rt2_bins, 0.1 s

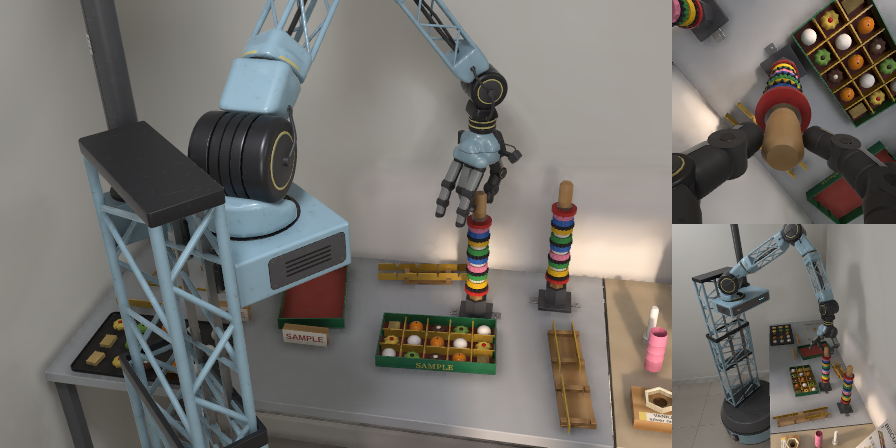R 698 155 1090, 0 0 -100, -99 -12 0, 30, tips 0 -29 176, 30 95 176, 0 25 178, -30 96 176. Base. Camera -409 -1048 2009, 44 74 -51, 84 -54 -6

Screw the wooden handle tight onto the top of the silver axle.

0 128 128 128 128 128 161 192 128 128 128 128 128 128 128 128 128 128 128 128 128 128 128
